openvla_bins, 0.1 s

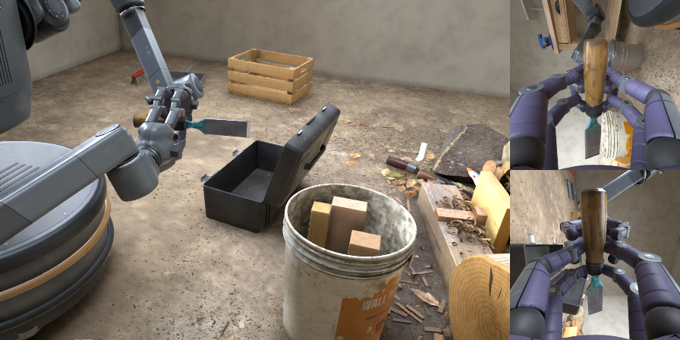R -201 -110 1064, 12 -46 88, 5 -88 -47, 25, tips 22 -22 175, 22 22 175, -22 19 175, -22 -20 175. L -221 -118 1080, -7 47 -88, -6 88 48, 49, tips 22 34 176, 22 -34 176, -22 -34 176, -22 34 176. Camera 814, 4 -88 -47

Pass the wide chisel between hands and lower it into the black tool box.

128 128 128 128 128 128 17 128 128 128 128 128 128 128 128 128 128 128 128 128 128 128 128 128 128 43 128 120 126 128 138 126 128 138 126 128 118 126
